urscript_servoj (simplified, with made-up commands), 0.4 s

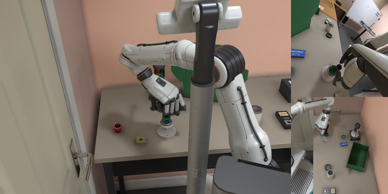R joints -64 20 89 -63 132 109, 320 369 102, -1 0 -100, -5 -100 0, 18, tips 24 38 154, 24 95 156, 8 62 105, -14 57 90, -30 56 84. Torso joints 435. Base. Camera -612 58 854, 76 33 -56, 36 -93 -5
servoj([-1.1144, 0.3496, 1.5605, -1.0918, 2.3095, 1.8954])
rq_move(220)
set_thumb([0.024, 0.038, 0.154])
set_index([0.024, 0.095, 0.156])
set_middle([0.008, 0.062, 0.105])
set_ring([-0.014, 0.057, 0.090])
set_little([-0.030, 0.056, 0.084])
set_torso([0.435])
set_base([0.000, 0.000, 0.0000])

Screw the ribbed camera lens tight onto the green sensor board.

servoj([-1.2113, 0.2064, 1.7511, -1.1435, 2.0060, 1.6926])
rq_move(222)
set_thumb([0.025, 0.039, 0.154])
set_index([0.024, 0.094, 0.156])
set_ring([-0.014, 0.057, 0.094])
set_base([0.000, 0.000, 0.0001])
